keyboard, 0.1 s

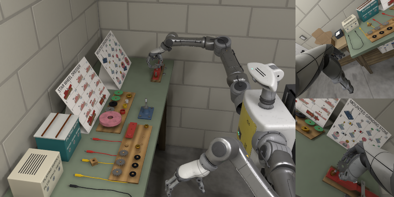R 44 971 1959, -2 100 -2, -99 -2 16, 41, tips 14 21 134, 27 79 135, 7 77 135, -11 47 60. L 135 881 782, 0 100 0, 100 0 2, 104, tips 9 10 133, 25 -112 135, 7 -113 135, -11 -113 131. Base. Camera 1083, 0 53 85, 100 0 0

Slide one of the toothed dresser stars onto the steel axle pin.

R> x14
